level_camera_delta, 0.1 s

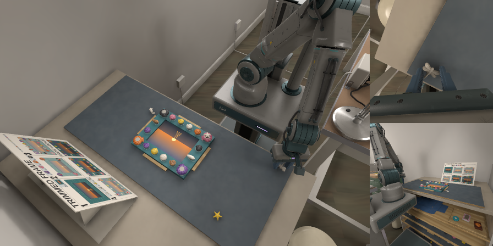R 323 820 378, 0 100 -1, -100 0 0, 34. Base. Camera 864, -3 82 58, 100 4 0

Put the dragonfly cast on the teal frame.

R485466500501496499490 B500500500
